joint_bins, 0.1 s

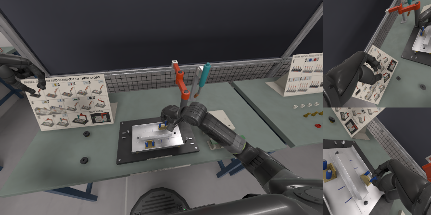R joints 26 33 -38 121 31 -72 22, 436 -96 102, 12 9 -99, 86 49 15, 2, tips 16 38 124, 25 57 125, 7 53 125, -10 43 56, -22 42 51. L joints 70 64 -31 97 90 -94 -7, 452 359 371, 0 0 -100, -82 57 0, 12, tips 15 -33 125, 24 -60 126, 6 -61 125, -10 -40 66, -22 -39 60. Torso joints 374. Base. Head -9 47. Camera 71 -11 616, 67 -11 -73, -15 -99 0

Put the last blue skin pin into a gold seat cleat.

127 128 128 127 127 129 128 0 128 128 128 127 128 128 128 128 128 128 128 128 128 128 128 128 128 128 128 128 128 128 33 128 128 128 128 128 128 128 128 128 128 128 128 128 128 128 128 128 128 128 128 128
